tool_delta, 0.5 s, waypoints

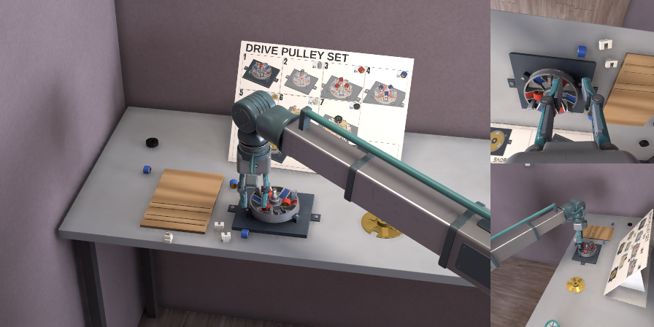R 15 1107 1421, 0 100 0, -100 0 2, 30. Base. Camera 1185, 0 58 82, 100 0 0

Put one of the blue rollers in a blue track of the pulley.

R531517530500501521500 B500500500
